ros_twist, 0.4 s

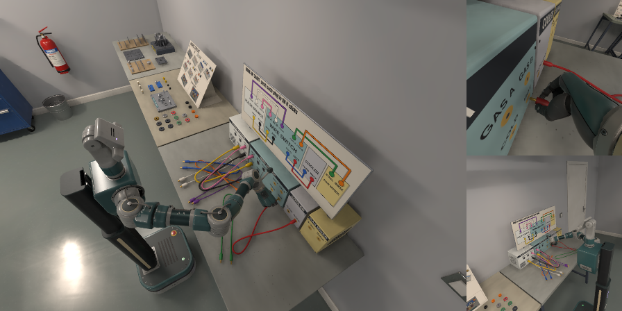R 709 -289 899, 45 -2 -89, -4 -100 0, 4, tips 19 32 124, 19 58 126, 6 45 63, -10 44 56, -22 42 51. Base. Camera 222 -699 1979, 32 57 -76, 88 -48 1

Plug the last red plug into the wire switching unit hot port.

twist: {linear: {x: 0.012, y: -0.005, z: -0.010}, angular: {x: 0.01, y: 0.02, z: 0.00}}
gripper: {position: 0.000}
thumb: {thumb_x: 0.000, thumb_y: 0.000, thumb_z: 0.000}
index: {index_x: 0.000, index_y: 0.000, index_z: 0.000}
middle: {middle_x: 0.000, middle_y: 0.000, middle_z: 0.000}
ring: {ring_x: 0.000, ring_y: 0.000, ring_z: 0.000}
little: {little_x: 0.000, little_y: 0.000, little_z: 0.000}
cmd_vel: {linear: {x: 0.000, y: 0.000}, angular: {z: 0.000}}
